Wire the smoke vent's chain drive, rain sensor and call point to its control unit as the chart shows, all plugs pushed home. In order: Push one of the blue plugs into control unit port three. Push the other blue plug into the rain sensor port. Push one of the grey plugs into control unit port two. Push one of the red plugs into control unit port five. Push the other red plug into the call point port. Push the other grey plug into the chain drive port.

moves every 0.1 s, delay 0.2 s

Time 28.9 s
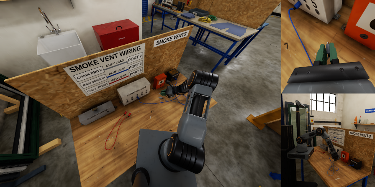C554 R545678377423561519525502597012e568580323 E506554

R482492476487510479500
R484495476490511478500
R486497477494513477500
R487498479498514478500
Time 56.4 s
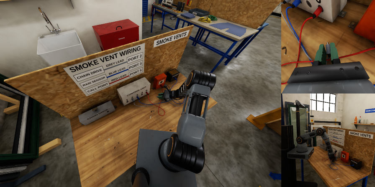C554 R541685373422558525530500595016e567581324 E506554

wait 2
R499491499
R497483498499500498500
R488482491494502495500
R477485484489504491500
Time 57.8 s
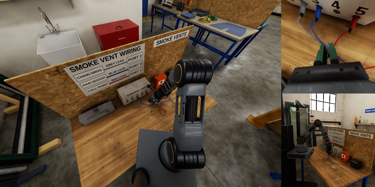C554 R514675354455588512550515585012e540555310 E506554

R458499475506507489500
R460499476508506491500
R464499479509505494500
R467499483509504497500
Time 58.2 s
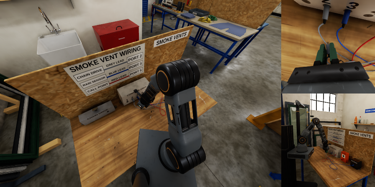C554 R496675342477595519561499579012e523550299 E506554

R466499484510504500500
R460500481513504503500
R454499479515505506500
R451499479515506510500
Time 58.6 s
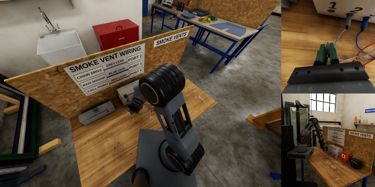C554 R482674335485593532565485574012e511550291 E506554

R450500481515506514500
R451501483514506517500
R454502485512505518500
R459503490509504517500
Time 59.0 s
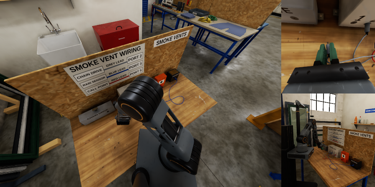C554 R462674325478581554573477564012e497555282 E506554

R466504496506504515500
R474505503504504512500
R484504505503503507500
R493502503
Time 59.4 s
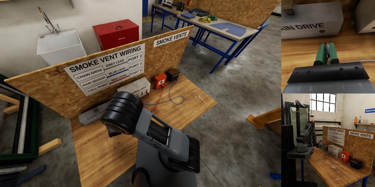C554 R441676320463562569583489555012e485564277 E506554

R498501501500500501500
hold
R501500501
hold
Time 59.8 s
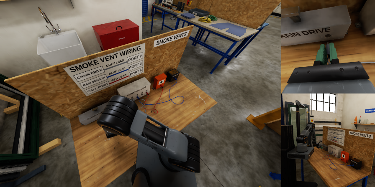C554 R436677321461558571585493552012e482567277 E506554

hold
hold
R499498504501501500500
R498497508502501500500
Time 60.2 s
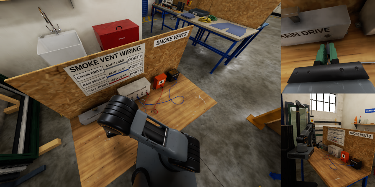C554 R436677321460558571585493552012e483567277 E506554

R497497509501501500500
R496498508
R496499507
R496500507
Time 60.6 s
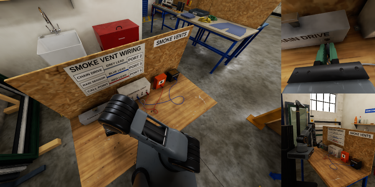C554 R435676324461557573586493551012e483568278 E506554

R496500507
R495499508
R493499510
R491499512
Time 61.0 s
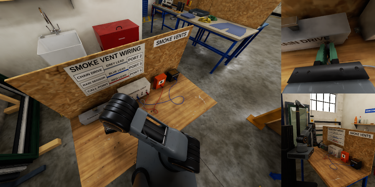C554 R434676327462557572586493551012e483568280 E506554

R491499513
hold
R494498509503500503500
R496498506
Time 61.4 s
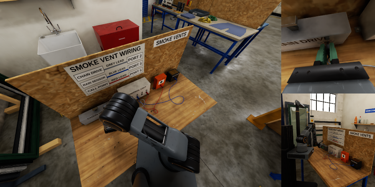C554 R434676327463559571586492551012e483568281 E506554

R496498505
hold
hold
R499497501
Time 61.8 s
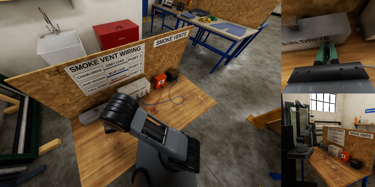C554 R434676327462558572586493551012e483568280 E506554

R502498496
R502502495498500499500
R501504495495500497500
R500502497496500497500
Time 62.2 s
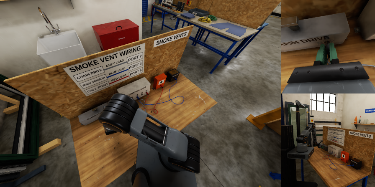C554 R435676326462557573586493551012e483568279 E506554

hold
hold
hold
R501500501500499501500
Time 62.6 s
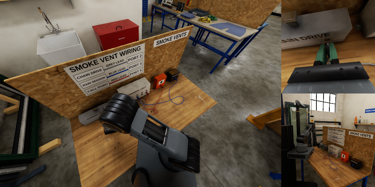C554 R435677324464562570585492551012e483567279 E506554

R500500502
R499500502
R499500503
R498499504
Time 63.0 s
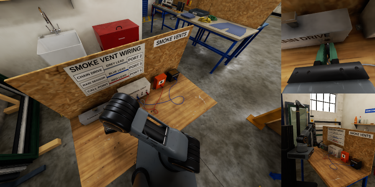C554 R435677325462561570585493552012e483567279 E506554

R497499506
R495500509
R493500512
R494500511501500501500
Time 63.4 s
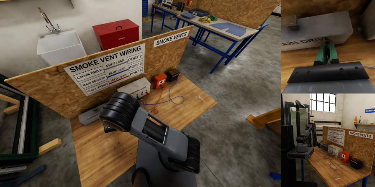C554 R434677327463562569585493552012e484568280 E506554

hold
R499499502
R501499499
R501499498
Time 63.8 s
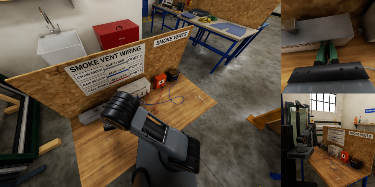C554 R433677329463562569585493552012e483568282 E506554

hold
R501499499500500500500
hold
R501499499500500500518
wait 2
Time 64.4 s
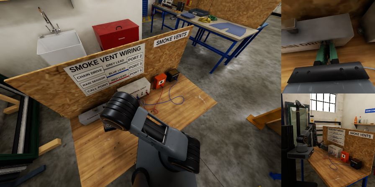C554 R433677328462561569585493552012e483568281 E506554

hold
hold
hold
hold
hold
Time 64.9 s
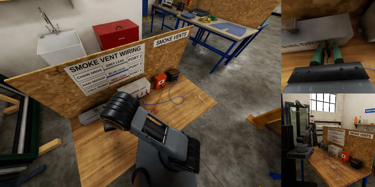C554 R433677328462561569585493552030e483568281 E506554

R503494494
R506486488
R510478482
R513473478500500500540
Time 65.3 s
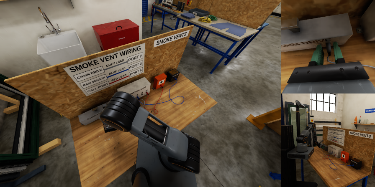C554 R434675326462561569585493553030e484567280 E506554

R516469474500500500540
R518467471500500500540
R518468472500500500540
R516470475500500500540
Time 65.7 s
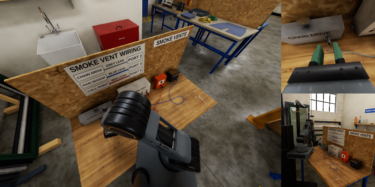C554 R440662316462561569585494553030e492556273 E506554

R513477480500500500540
R510484485500501499540
R505492493500501499537
R502497498500500500500
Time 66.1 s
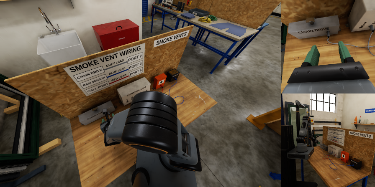C554 R446651305461561569585494553061e504546264 E506554

hold
hold
hold
hold
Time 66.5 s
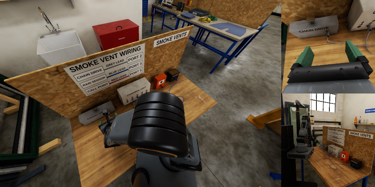C554 R447649304462561569585493553093e507544263 E506554

hold
hold
hold
hold
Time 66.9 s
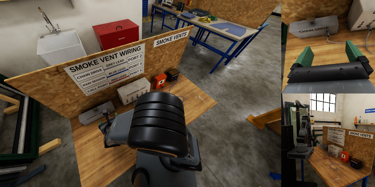C554 R447649304462561569585493552094e506544263 E506554

hold
hold
hold
hold
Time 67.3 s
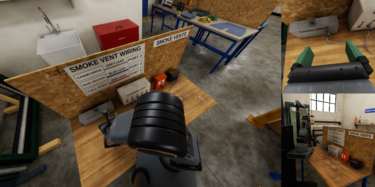C554 R447649304462561569585493552094e506544263 E506554

done
